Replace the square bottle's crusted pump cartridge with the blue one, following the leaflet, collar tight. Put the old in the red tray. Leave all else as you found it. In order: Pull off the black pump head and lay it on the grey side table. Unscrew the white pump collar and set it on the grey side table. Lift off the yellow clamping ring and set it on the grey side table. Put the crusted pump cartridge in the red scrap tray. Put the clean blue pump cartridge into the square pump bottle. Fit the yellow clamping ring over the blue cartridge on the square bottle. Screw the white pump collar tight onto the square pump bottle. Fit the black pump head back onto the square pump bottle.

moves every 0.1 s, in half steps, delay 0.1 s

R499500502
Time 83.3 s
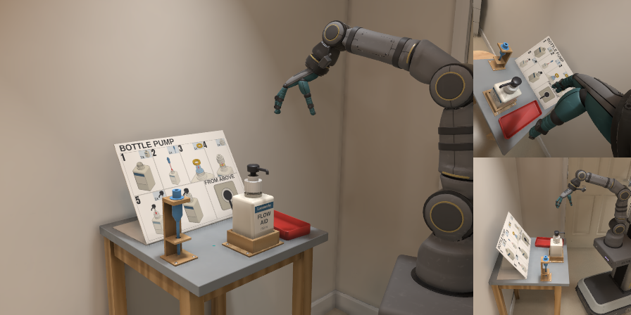C511 R538525530500600500412500547081t513490603i518589604m503590605e612507467

B502500495
B506500481
B512499463
B517499446
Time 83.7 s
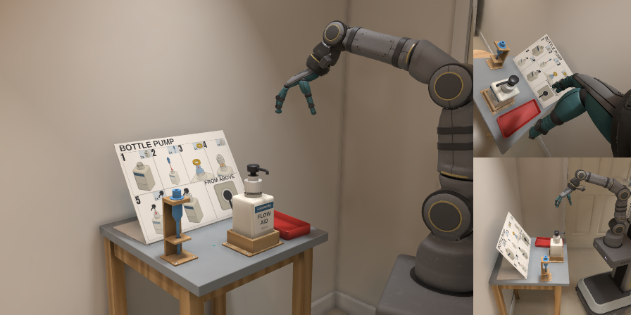C511 R540525533500600500413500550081t513490603i518589604m503590605e612507468

B521498436
B522498431
B521498434
B518499443
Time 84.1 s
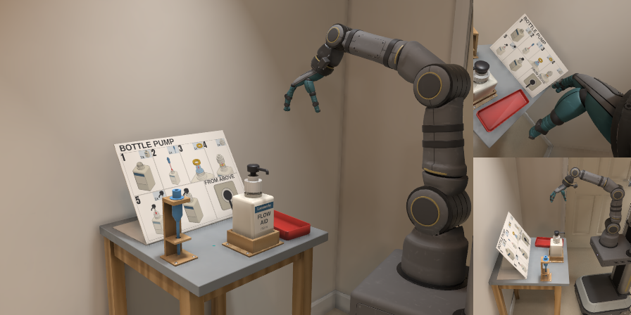C511 R547525552500600500423500564081t513490603i518589604m503590605e608507475

B513499458
B507500477
hold
hold
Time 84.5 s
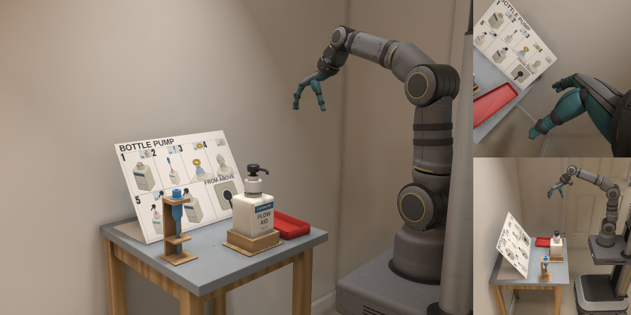C511 R554525563500600500430500572081t513490603i518589604m503590605e605507480

hold
hold
hold
E512497
E538492
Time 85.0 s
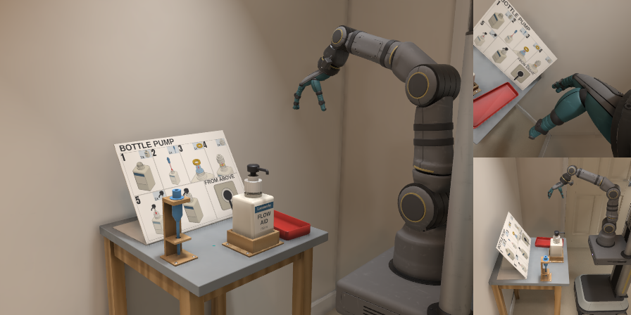C511 R554525562500600500430500572081t513490603i518589604m503590605e605507480

E570485
E594481
E597480
E577484
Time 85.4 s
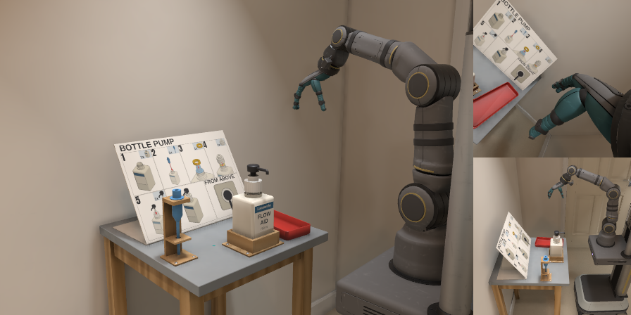C511 R554525562500600500430500572081t513490603i518589604m503590605e605507480

hold
hold
hold
hold
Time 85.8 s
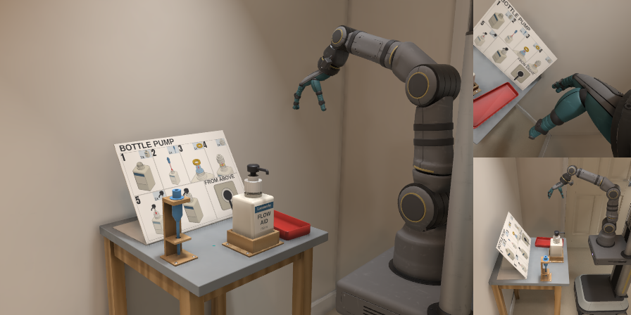C511 R554525562500600500430500572081t513490603i518589604m503590605e605507480

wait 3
Rm500499500
Ri498500500m500487500
Ri497500500m500460488
Ri496500500m501454471
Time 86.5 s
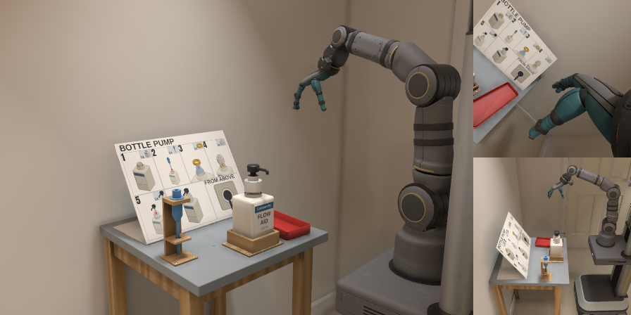C511 R554525562500600500430500572081t513490603i517589604m503586605e605507480

Ri497500500m502465460
Rm502484469
Ri499500500
hold
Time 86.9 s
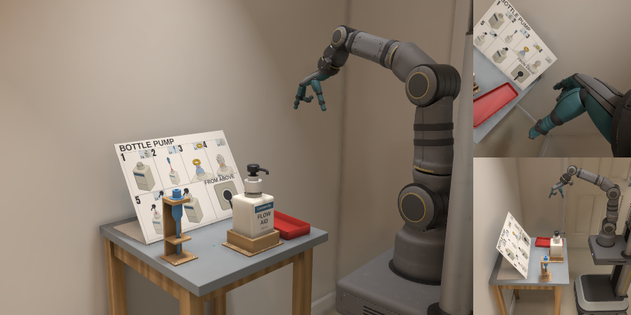C511 R554525562500600500430500572061t513490603i513589604m505538568e605507480

hold
R493506495497498503500t500505501i500495501
R484514484491494505500t500511501i500489501
R469526466481488511500t500513501i500489501
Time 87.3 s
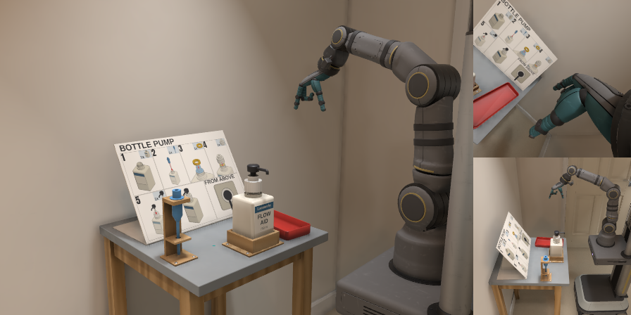C511 R553526562499600499430500571056t513492604i513585605m505536563e605507480

R455538449469480519500t500513500i500488500
R442552437449470530500t500511500i500494500
R431562427434458540500t500505500i500495500
R426568424422452547500t500504500i500496500
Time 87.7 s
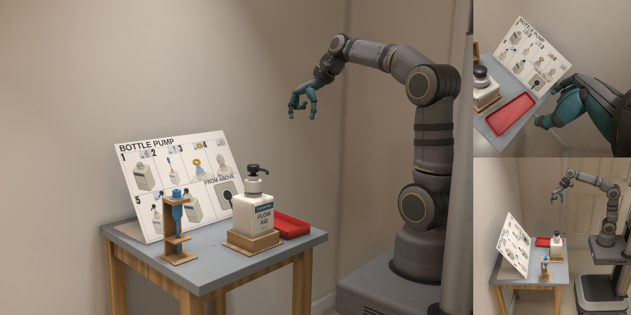C511 R546532553490598480422504562035t513508605i513573605m505536563e605507480

R423570424417450551500t501515499i501484499m500500498
R427568428427456543500t500501500i500497500m500500499
R434564438441464536500t501515498i501485498m500500498
R447554453461476525500t499494500i499506500m500500501
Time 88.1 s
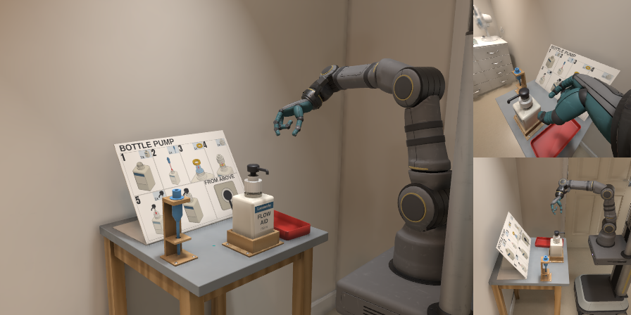C511 R533542539478576439407504537023t513515604i513564605m505536562e601508488

R462542467476486515500
R477526482
R488512492
hold
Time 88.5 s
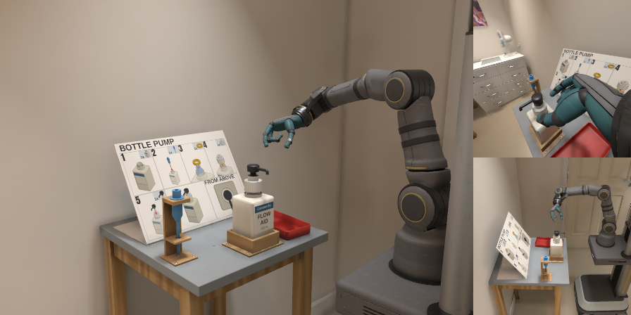C511 R527548533478565427404500529029t512511604i513568605m505536562e598510493

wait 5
R501500502
hold
hold
R487506497
R472512492
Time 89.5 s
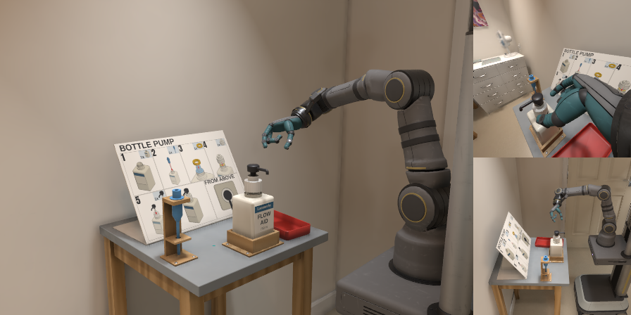C511 R527549533478565427404500529030t512510604i513568605m505536563e598510493

R445524481
R428532474
R433532470500502500500
R451528473
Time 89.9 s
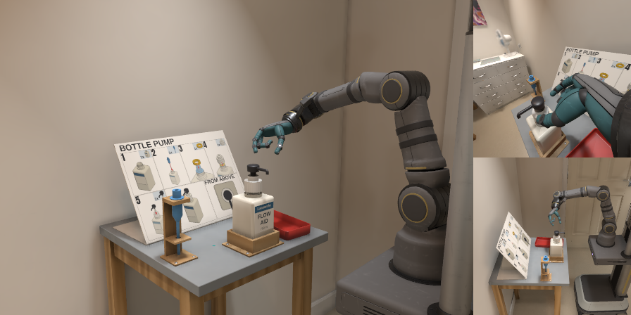C511 R518553530478565427404500529030t512510604i513568605m505536563e596510494

R473518481
hold
R496504495
hold
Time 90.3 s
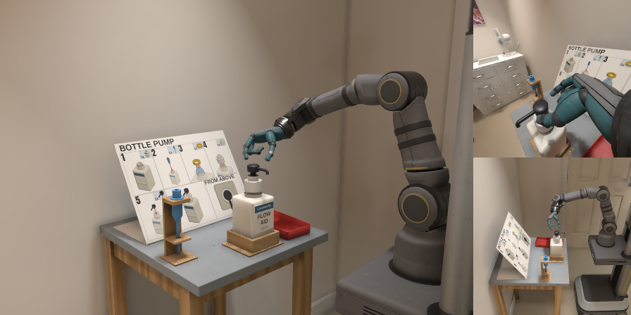C511 R513556527477564427405500530030t512510604i513568605m505536563e594511494

hold
hold
R499504498
R496510493
R493520485
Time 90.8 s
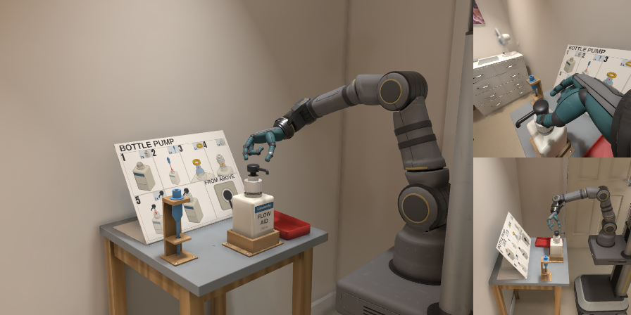C511 R513556527477565427405500530030t512510604i513568605m505536563e594511493

R492524478
R492522478498500501500
R493516482t500504500i500497500
R497510490t500510500i500491500
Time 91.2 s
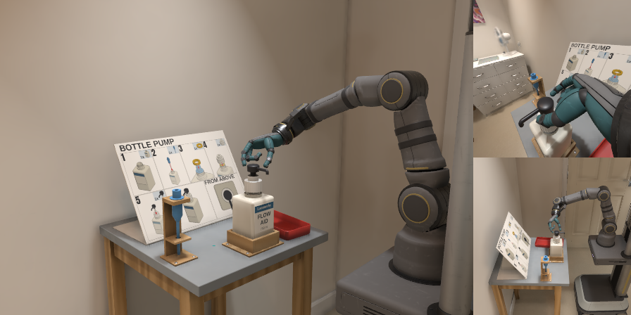C511 R512560523477564427404500530030t512510604i513568605m505536563e594510493

R498506494t500503500i500496500
Rt501506500i501495500m500500499
Rt501511498i501490498m500500497
Rt502517496i502483496
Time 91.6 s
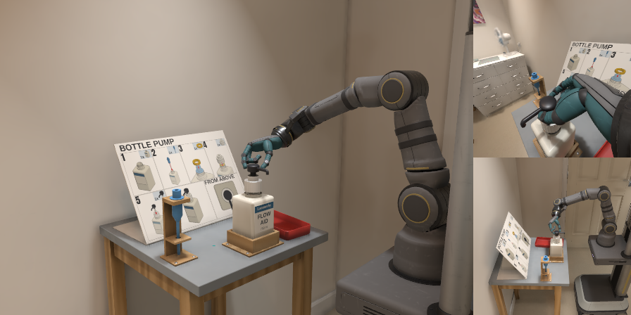C511 R511561522477564427405500530020t513517604i513563605m505536562e594510492

Rm500500497
Rt501515496i502483496m500500497
hold
Rm500500497
Rt501515496
hold
Rm500500498
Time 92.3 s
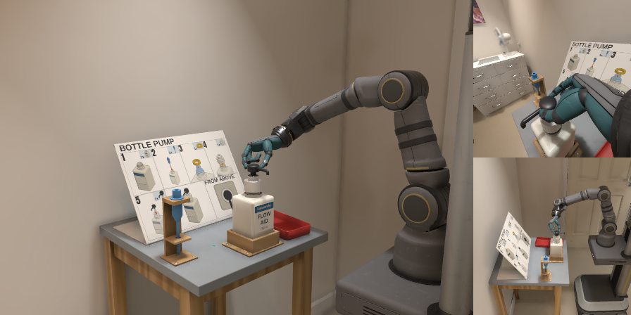C511 R511561522477564427405500530016t513520604i513561605m505536556e594510492

hold
hold
Rm500501498
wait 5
R501488502
R501476502
R501462502
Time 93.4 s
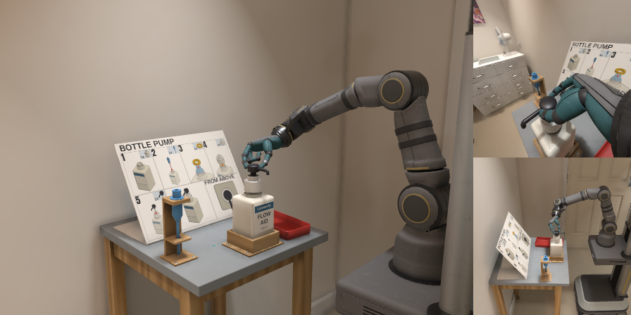C511 R511560522477564427405500530016t512520604i513561605m506537553e594510492

R501450502
R500444500504500499500
R496442495509498495500
R482458479518494490500
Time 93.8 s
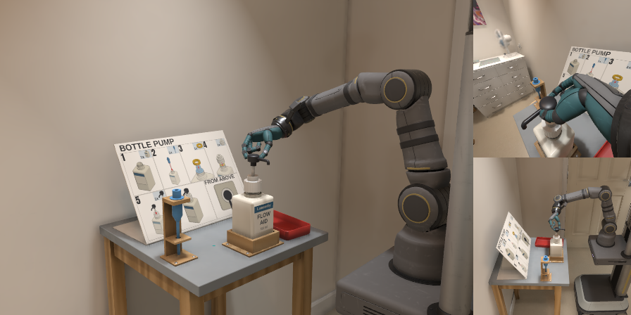C511 R511553522477565427405500530016t512520604i513560605m506537553e595510491

R467480457530492486500
R448520432550488476500
R435556411568484469500
R430588404584480460500
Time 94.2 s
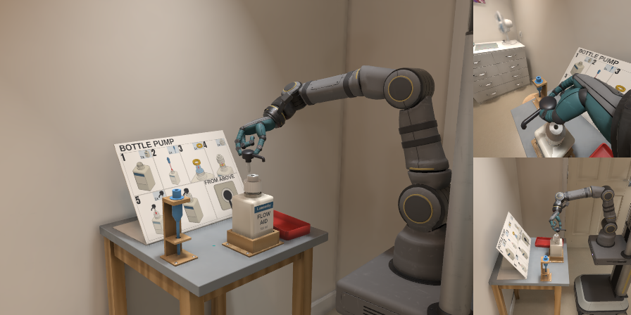C511 R506552515488579440403504525016t512520604i513560605m506537553e596509488

R432610406595478457500
R441626417595476457500
R445638426592478460500
R457648439581480466500
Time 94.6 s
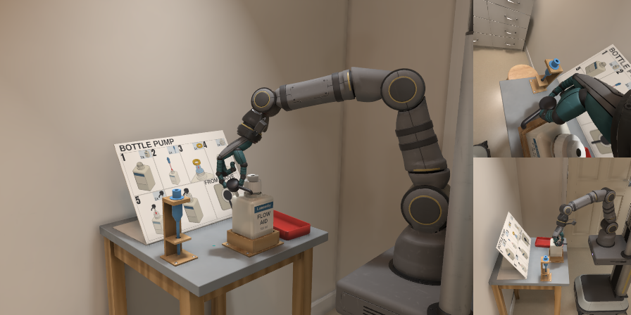C511 R496570502515598485403518518016t512520604i513560605m506537553e591509484

R464654451568482472500
R476654465554486478500
R485646476540490482500t503515496
R493620488527494488500
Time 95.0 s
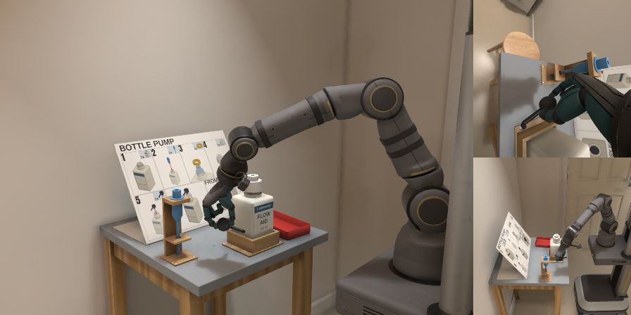C511 R491594495530593523405527517016t512520604i513560605m506537553e577514481

R499590496518496493500
R502556499
R504534502
R501516502
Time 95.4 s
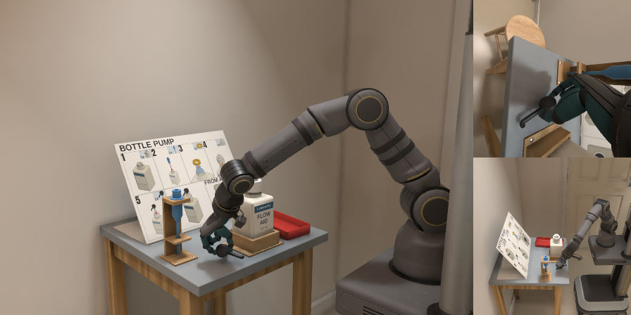C511 R490608494533588533406529518016t514520604i513560605m506537553e568520479

Rt500512497i501488497
Rt500504499i500496499
R501496502t500499500i500501500
Rt500499500
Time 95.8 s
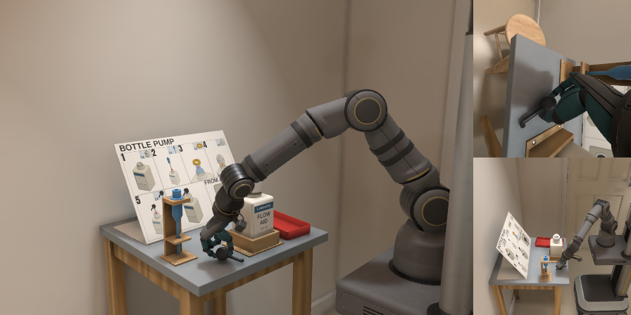C511 R490610494533588533406529518017t513519604i513561605m506537553e568520478

Rt500498500i500501500
Rt500498500i500502500
Rt500493500i500506500m500500501
Rt500492500i500507500m500499505
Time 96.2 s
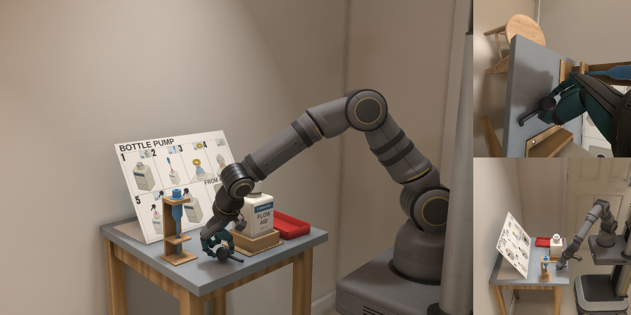C511 R490609494533588533406529518021t513517604i513563605m506537553e568520478

Ri500505500m500500506
R501496502m500500505
R501486502m500500505e500488500
R501472502e500474500
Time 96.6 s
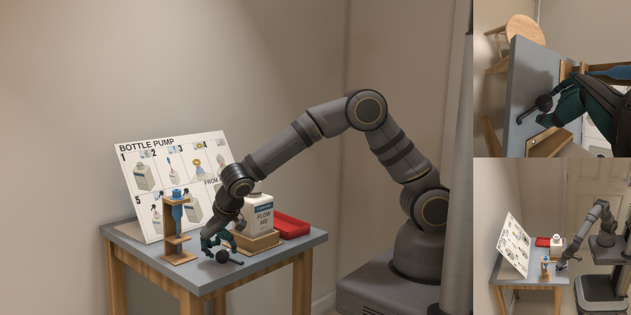C511 R490609494533588533406529518031t513510604i513569605m505537559e568520478

R500454503m500500503e500458500
R500440503e503448500
R500434503t499500500e503444500
R501438502e503444500
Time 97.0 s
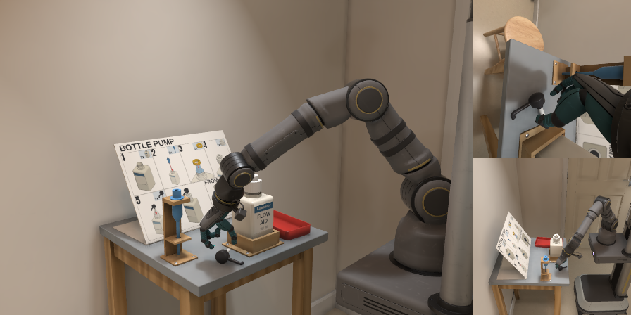C511 R490602494533588533406529518031t513509604i513569605m505537562e568515478

R501442502e500444500
R501444502e500444500
R501444502e500444500
R501444502e500444500
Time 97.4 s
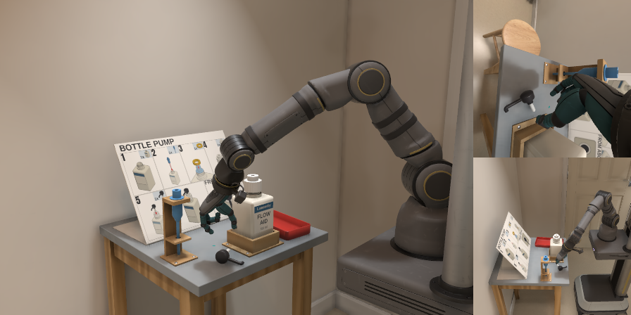C511 R490592494533588533406529518031t512509604i513569605m505537562e568505478

R501444502e500444500
R501442502e500444500
R501448502e497446500
R501460502e494452500
